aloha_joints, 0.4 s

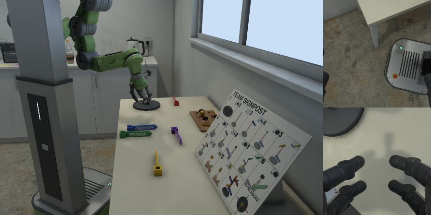R joints 94 -41 34 111 76 -139 69, 159 -388 112, 38 7 -92, -20 -97 -16, 30, tips 18 -22 146, 18 23 146, -18 23 146, -18 -23 146. L joints 4 -54 57 118 92 -147 82, 301 87 255, 13 -50 -86, -98 -21 -3, 126, tips 18 74 147, 18 -74 147, -18 -74 147, -18 74 147. Torso joints 778. Base. Camera -917 -1096 538, 82 45 -34, 48 -88 0
[0.073, -0.941, 1.003, 2.068, 1.608, -2.559, 1.428, 1.00, 0.018, 0.074, 0.147, 0.018, -0.074, 0.147, -0.018, -0.074, 0.147, -0.018, 0.074, 0.147, 1.646, -0.723, 0.596, 1.938, 1.329, -2.424, 1.200, 0.23, 0.018, -0.022, 0.146, 0.018, 0.023, 0.146, -0.018, 0.023, 0.146, -0.018, -0.023, 0.146, 0.778, 0.000, 0.000, 0.000]

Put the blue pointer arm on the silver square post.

[0.073, -0.940, 1.001, 2.068, 1.608, -2.559, 1.427, 1.00, 0.018, 0.074, 0.147, 0.018, -0.074, 0.147, -0.018, -0.074, 0.147, -0.018, 0.074, 0.147, 1.679, -0.614, 0.621, 1.837, 0.951, -2.397, 1.470, 0.24, 0.018, -0.023, 0.146, 0.018, 0.024, 0.146, -0.018, 0.023, 0.146, -0.018, -0.023, 0.146, 0.778, 0.000, 0.000, 0.000]
